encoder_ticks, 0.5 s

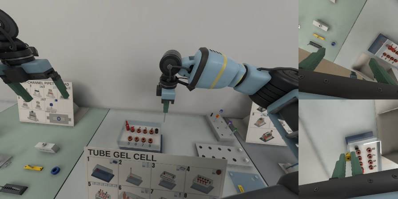R joints 117 33 -87 98 -82 98 -8, 482 -147 1095, 0 -2 -100, -96 28 -1, 14. L joints 129 47 -87 87 -76 109 -137, 505 298 1200, 0 0 -100, 0 -100 0, 110. Torso joints 471. Base. Camera 156 -14 1405, 79 -13 -60, -17 -99 0
3383,2425,1059,3165,1121,3160,1957,14,3517,2577,1055,3033,1183,3283,486,110,471,0,0,2048

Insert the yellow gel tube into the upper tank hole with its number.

3387,2204,1045,3026,1123,3132,2036,0,3518,2576,1056,3033,1184,3284,487,110,471,0,0,2048
